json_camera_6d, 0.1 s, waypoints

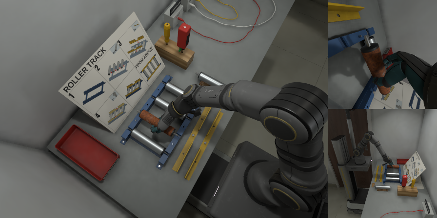R -26 58 752, -42 5 91, -55 78 -30, 32, tips 13 16 104, 19 60 105, 6 61 105. Base. Camera 813, 0 -35 -94
{"arm": {"position": [-0.026, 0.058, 0.752], "rotation": [0.725, 0.619, 0.301, -0.546, 0.783, -0.297], "gripper": 0.032, "thumb": [0.013, 0.016, 0.104], "index": [0.019, 0.060, 0.105], "middle": [0.006, 0.061, 0.105]}, "base": [0.000, 0.000, 0.000]}

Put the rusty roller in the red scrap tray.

{"arm": {"position": [-0.080, 0.107, 0.728], "rotation": [0.726, 0.618, 0.302, -0.545, 0.784, -0.296], "gripper": 0.017, "thumb": [0.015, 0.043, 0.096], "index": [0.018, 0.047, 0.101], "middle": [0.005, 0.047, 0.100]}, "base": [0.000, 0.000, 0.000]}
